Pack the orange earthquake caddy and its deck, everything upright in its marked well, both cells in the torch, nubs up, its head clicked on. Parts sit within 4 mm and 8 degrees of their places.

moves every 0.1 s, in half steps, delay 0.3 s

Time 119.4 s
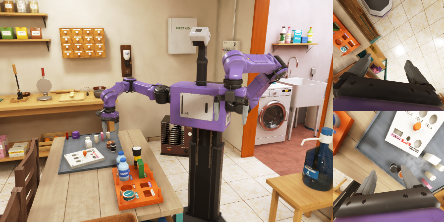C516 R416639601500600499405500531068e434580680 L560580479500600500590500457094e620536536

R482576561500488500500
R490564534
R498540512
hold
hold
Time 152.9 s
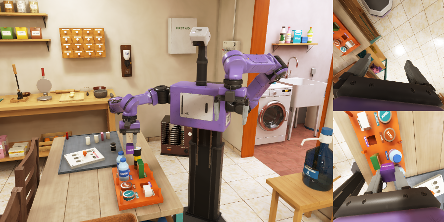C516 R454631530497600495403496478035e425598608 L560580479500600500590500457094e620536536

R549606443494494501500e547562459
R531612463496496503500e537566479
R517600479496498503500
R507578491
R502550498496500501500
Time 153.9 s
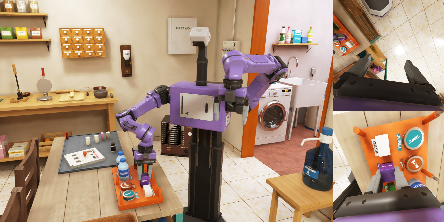C516 R473660509495599490405492471035e441613590 L560580479500600500590500457094e620536536

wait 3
R500502502
R500506502
R500510502
R500510500
R503506504
R505504505
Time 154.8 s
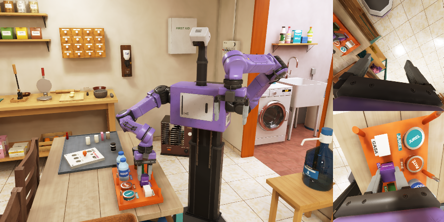C516 R473661509495599490405492471035e441614591 L560580479500600500590500457094e620536536

R503502506506500497500
R500504502511500494500
R498504498515500492500
R498506498517500492500
R498512498
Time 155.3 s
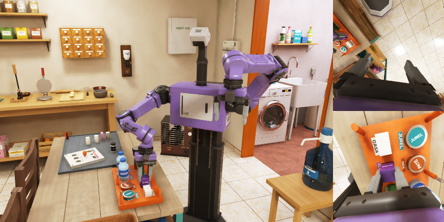C516 R473662510495599490405492471035e441614591 L560580479500600500590500457094e620536536

R498516498
R498520498
R500518498
hold
hold
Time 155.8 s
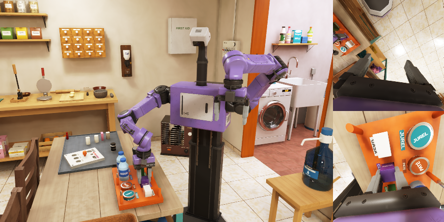C516 R473665509500600500404500471035e443613588 L560580479500600500590500457094e620536536

hold
hold
hold
R500500502500500500510
hold
hold
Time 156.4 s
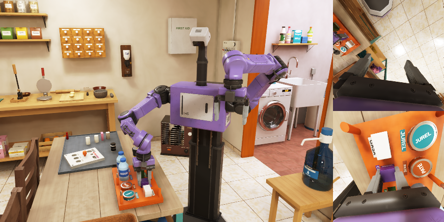C516 R473667509500600500404499471035e444614588 L560580479500600500590500456094e620536536

hold
R500484500
R500452500
R498416500
R496388501
R486380512e478440501
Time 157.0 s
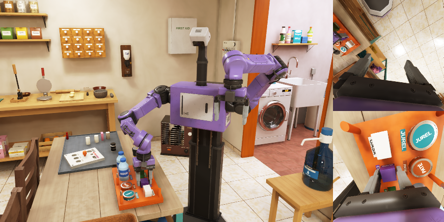C516 R473667509500600500404500471045e444614588 L560580479500600500590500457094e620536536

R466386529e466446519
R440412551502500498497
R416446568
R402476580502500500497
R395494587
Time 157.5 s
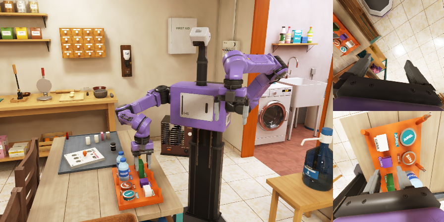C516 R471645511499600499404499471045e440603588 L560580479500600500590500457094e620536536

R393500587502500500497
R393500587e456498603
R395502587
R395502587
R395502587
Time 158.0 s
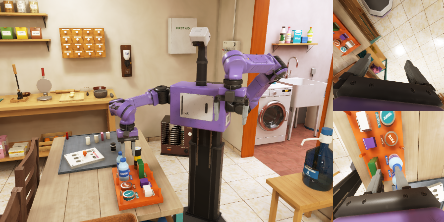C516 R453638524500600499404500471036e427599605 L560580479500600500590500456094e620536536

R395500587
R395500587
R395500587
R395500587
R397500587
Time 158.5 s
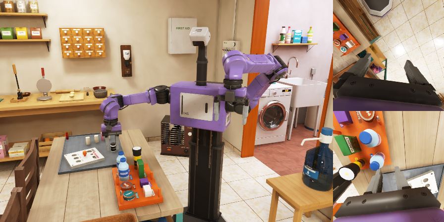C516 R429638544500600500404500471036e420597627 L560580479500600500590500457094e620536536

R395502585
R397504585
R397510585
R399520585
R404534578
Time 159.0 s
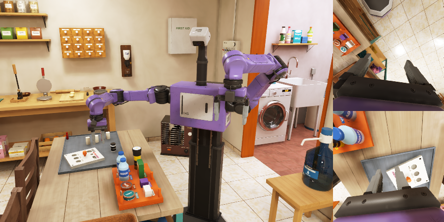C516 R406639563500600500404500471036e420593645 L560580479500600500590500457094e620536536

R414552568
R436562551
R462560531
R484546514
R495526505
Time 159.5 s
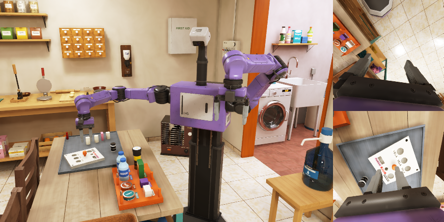C516 R385644579501600500404501471036e421591655 L560580479500600500590500457094e620536536

hold
hold
hold
hold
hold
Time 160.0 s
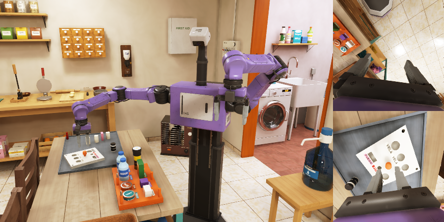C516 R380653583500600500404500471036e422591656 L560580479500600500590500457094e620536536

hold
R500516500
R500534500
R500548500
R500552500
R502552500
R502548500
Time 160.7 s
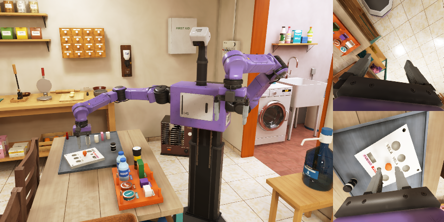C516 R380655583500600500404500471036e422592655 L560580479500600500590500457094e620536536

R502532500
hold
hold
hold
hold
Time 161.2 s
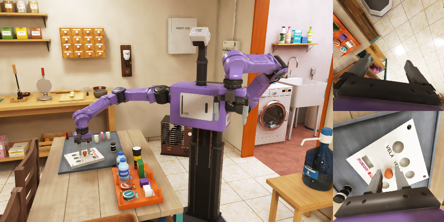C516 R380665583500600500404500471036e421593654 L560580479500600500590500457094e620536536

hold
hold
R500500500500500500493
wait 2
R500500500500500500493
hold
R500500500500500500493
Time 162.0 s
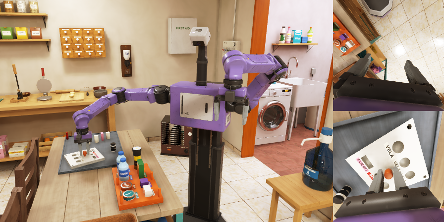C516 R380666583500600500404500471029e421594654 L560580479500600500590500457094e620536536

hold
hold
R500482500
R502450498
R509414491
R523386479500502500500
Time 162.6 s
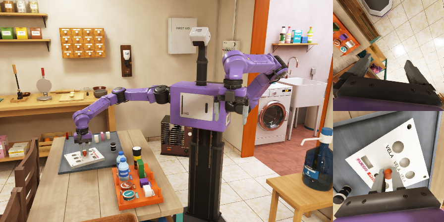C516 R380666583500600500404500471021e421594654 L560580479500600500590500457094e620536536

R543382462500504500500
R561390443500506500500
R575408427500508500500
R583428416500508500500
R590444409500508500500e489504437
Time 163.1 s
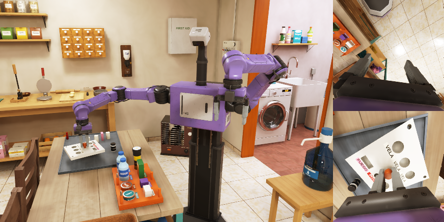C516 R383650581500600500404500472021e422591655 L560580479500600500590500457094e620536536

R596456406500508500500e492510430
R600466406500510500500
R600476404500510500500
R600484404500510500500
R600490402498510500500
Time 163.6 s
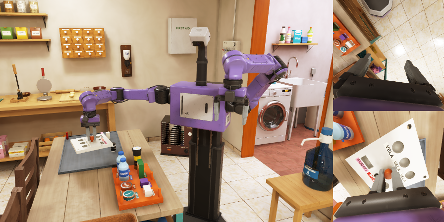C516 R398635566500600500403500477021e420591644 L560580479500600500590500457094e620536536

R602494401498510500500
R602496403498508498500
R602496403500508498500
R602498403500508500500e534510392
R602498403500510500500
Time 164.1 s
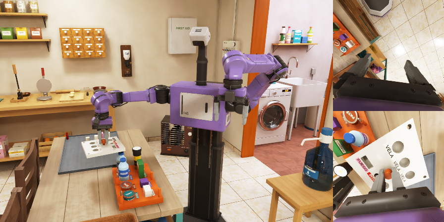C516 R419631545500600500401500484021e420592625 L560580479500600500590500457094e620535536

R602500403498510500500
R600498404498510500500
R600498404498510500500
R600502404498510500500
R600512404498508500500
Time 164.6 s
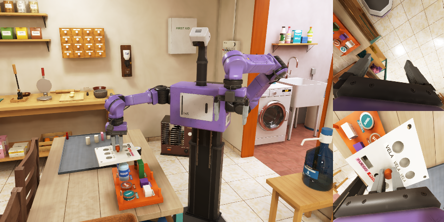C516 R443631522500600501400500492021e427593603 L560580479500600500590500456094e620536536

R584534418498506500500
R559560442498504500500e560534449
R530572470
R511566488
R500546498
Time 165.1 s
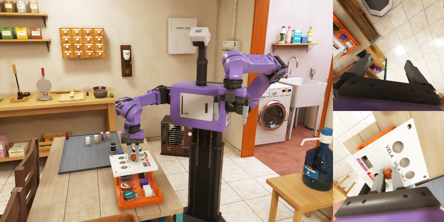C516 R465633502500600501400500499021e444593582 L560580479500600500590500457094e620536536

hold
R498508502
hold
hold
hold
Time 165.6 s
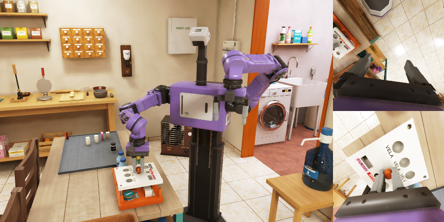C516 R468645498500600500400500500021e448600579 L560580479500600500590500457094e620536536

hold
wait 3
R500504500500502500500
R500512500
R500518502
R500522502
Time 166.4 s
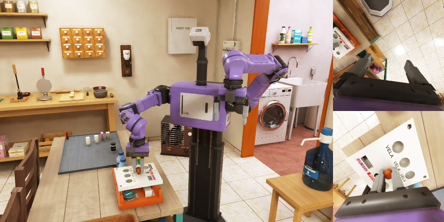C516 R468645498500600500400500500021e448600580 L560580479500600500590500457094e620536536

R500526502
R502530500
R502522500
hold
hold
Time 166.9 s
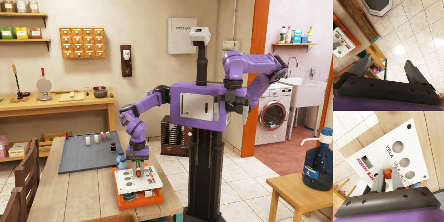C516 R468650499500600500400500501021e448602580 L560580479500600500590500457094e620536536

hold
hold
R500500502500500500510
R500500500500500500508
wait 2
R500482500
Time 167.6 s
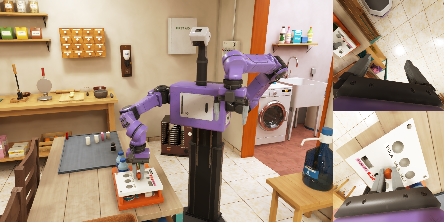C516 R469652498500600500400500500023e448604580 L560580479500600500590500457094e620536536

R498452502
R488428518
R472420546500502500500
R454438579500504500514
R439462603500506500500e419500586
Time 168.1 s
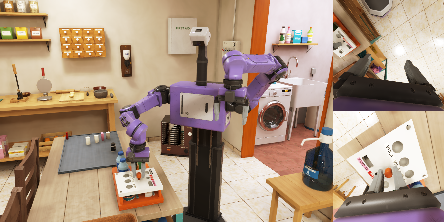C516 R468649498500600500400500501029e448602580 L560580479500600500590500457094e620536536

R431484614502506500500
R429496619502506500500
R429500619502506500500
R432500620502506500500
R430502621502506500500
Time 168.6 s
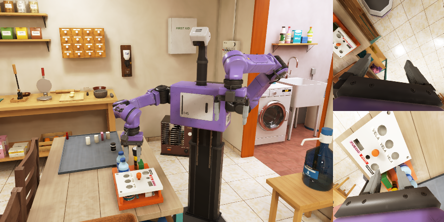C516 R459638514500600499400500503043e434599593 L560580479500600500590500456094e620536536

R430502621502506500500
R428502621502506500500
R430500621502506500500e482490632
R430500621502508500500
R430500621
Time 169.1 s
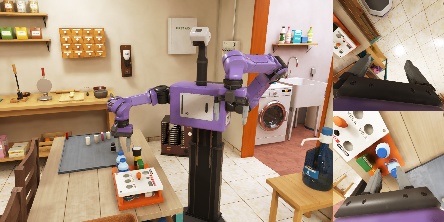C516 R446638536500600499400500507043e422599618 L560580479500600500590500457094e620536536

R430500621502506500500
R430500621502506500500
R429500619502506500500
R429500619502506500500
R429500619502506500500
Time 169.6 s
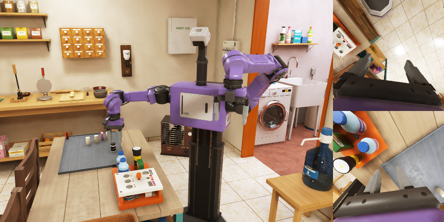C516 R430638561500600499401500512043e420594647 L560580479500600500590500457094e620536536

R431500618500506500500
R431500618500508500500e559450589
R431500618e559456577
R429498619502506502500e557458565
R429500619500506502500e556468557
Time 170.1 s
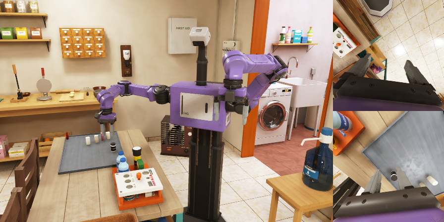C516 R415638586500600500401500516043e428583671 L560580479500600500590500457094e620536536

R429500617500508502500e553472549
R431504616500506500500e546476538
R431510616502506500500
R431520616502506500500
R436536608500506500500
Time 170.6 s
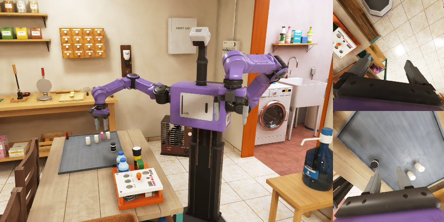C516 R398638614500600499402500521043e441575686 L560580479500600500590500457094e620536536

R442554595500506500500
R459564572
R474562544
R489546520
R497526505
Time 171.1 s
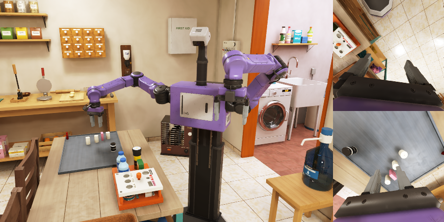C516 R384643637500600499403501525043e447574691 L560580479500600500590500457094e620536536

hold
hold
hold
hold
hold
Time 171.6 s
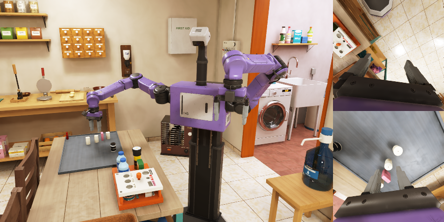C516 R381652643501600500403501526043e446576691 L560580479500600500590500457094e620536536

hold
R500516500
R500534500
R500550500
R500552500
R500552500e489506491
R502548500
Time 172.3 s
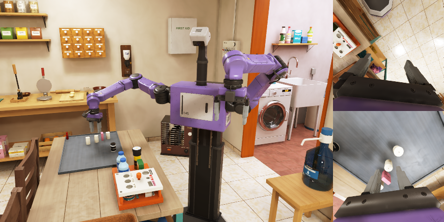C516 R381655643500600500403500526043e445577691 L560580479500600500590500457094e620536536

R502532500
R500516500
R500504500500500502500
hold
hold
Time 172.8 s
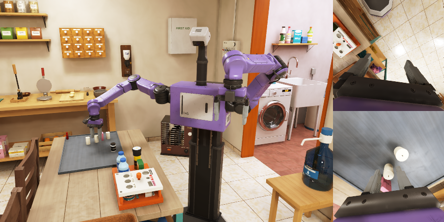C516 R381665643500600500403500526043e443579689 L560580479500600500590500457094e620536536

hold
hold
R500500500500500500492
hold
R500500500500500500492
hold
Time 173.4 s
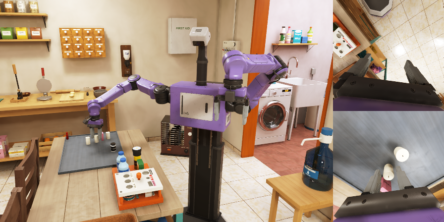C516 R381665643500600500403500526043e443579689 L560580479500600500590500457094e620536536

R500498500500500500494
hold
hold
R500500500
R502482498500500500492
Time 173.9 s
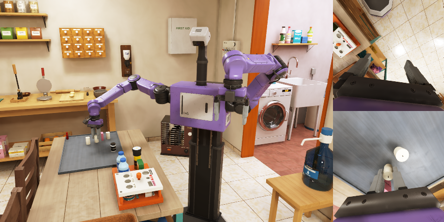C516 R381665643500600500403500526026e443579689 L560580479500600500590500457094e620536536

R501450496
R506416487
R516392470
R529390446
R540398422
R547416403e483486482
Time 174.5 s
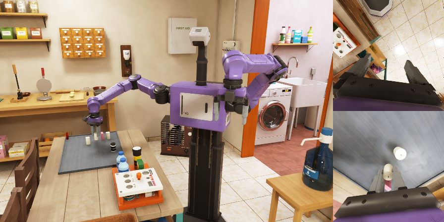C516 R381661642500600500403500526026e445577690 L560580479500600500590500457094e620536536

R554434390e472494474
R557450383e463504467
R560462379e456512460
R560472377
R562478374
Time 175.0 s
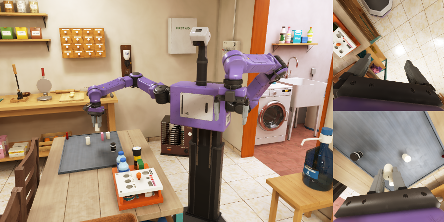C516 R389638626499600500403499526026e444574689 L560580479500600500590500457094e620536536

R562486374
R562490374
R562494374
R562496374
R563498372
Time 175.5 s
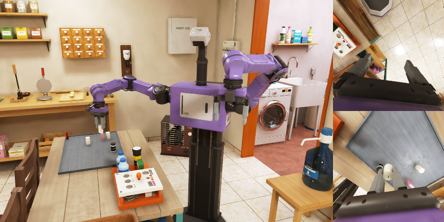C516 R402632600499600500403499526026e433579678 L560580479500600500590500457094e620536536

R563500372498500500500
R563500372496500501500
R562500374
R562500374496500503500
R564500374496500503500
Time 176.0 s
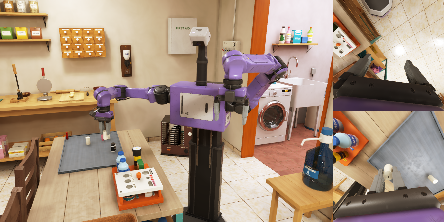C516 R415631573500600500403500526026e422590656 L560580479500600500590500457094e620536536

R564500374494500503500
R562500374
R562500374494500501500
R562500374494500501500
R562500374494500503500
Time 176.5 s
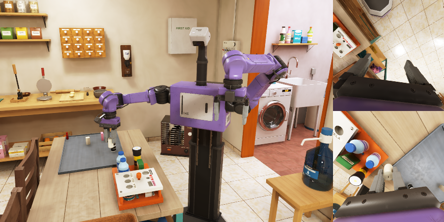C516 R429632547499600498404499526026e420597628 L560580479500600500590500457094e620536536

R562500374494500503500
R562502374
R560504375494500503500e576498389
R560514375
R560524377494500501500
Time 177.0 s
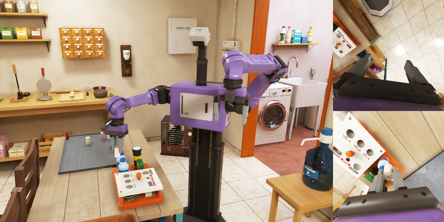C516 R441631523498600496404499527026e428597602 L560580479500600500590500457094e620536536

R555540387494498501500
R546556405
R531564431492500503500
R517560459
R504546483
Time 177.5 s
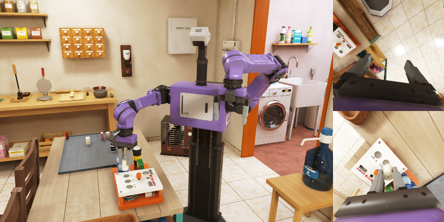C516 R456635494497600493404499527026e447596579 L560580479500600500590500457094e620536536

R497526496496500501500
hold
hold
R500500500
hold
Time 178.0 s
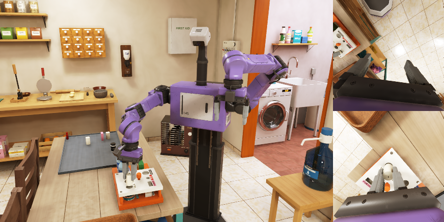C516 R460645485496599490404498527026e457599573 L560580479500600500590500457094e620536536

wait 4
R500504500
R500508500
R500510500
R500508500
R502506502
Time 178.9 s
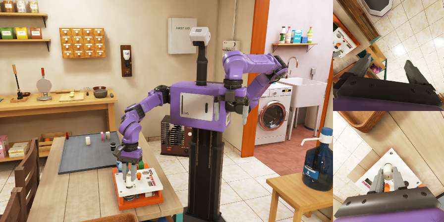C516 R460646485495599489404498527026e456600574 L560580479500600500590500457094e620536536

R503504506
R501502504506500497500
R498502500512500496500
R497502496517500494500
R499504496517500494500
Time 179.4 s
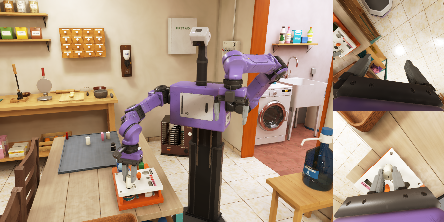C516 R460648485496599489404498527026e456601574 L560580479500600500590500457094e620536536

R499510496
R500516498
R500520498
R500522500
R500518500
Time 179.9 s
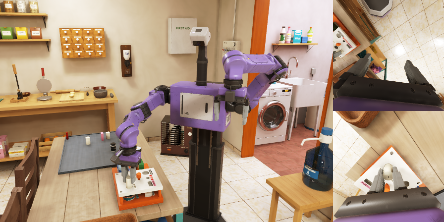C516 R460649484499600500404500526026e466596568 L560580479500600500590500457094e620536536

hold
hold
hold
hold
R500506498
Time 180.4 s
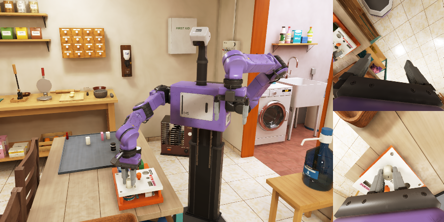C516 R460651484499600499404499526026e468596568 L560580479500600500590500457094e620536536

R500502498502500500510
R500500498
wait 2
R500492502
R498466502
R495436505500500500507
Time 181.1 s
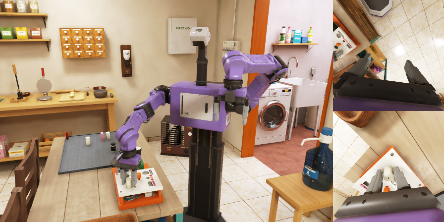C516 R460651484500600500404499526036e470595567 L560580479500600500590500457094e620536536

R483426526
R471432550
R454454579e375520572
R441474601
R431490618
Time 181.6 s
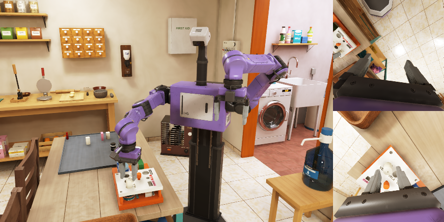C516 R459642485499600500403499526043e466593569 L560580479500600500590500457094e620536536

R428498625
R429500627
R429502627
R427502627
R426502625
